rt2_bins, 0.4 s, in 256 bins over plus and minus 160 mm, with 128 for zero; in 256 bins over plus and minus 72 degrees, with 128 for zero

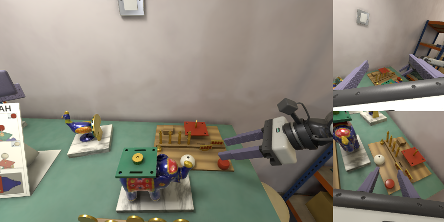R 405 -283 111, 53 49 -69, 68 -73 0, 57. L 378 143 380, 51 -86 -7, -78 -49 38, 128. Base. Camera 155 -22 463, 80 -21 -56, -25 -97 0

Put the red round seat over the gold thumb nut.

0 123 110 101 130 126 127 141 128 128 128 128 128 128 0 128 128 128
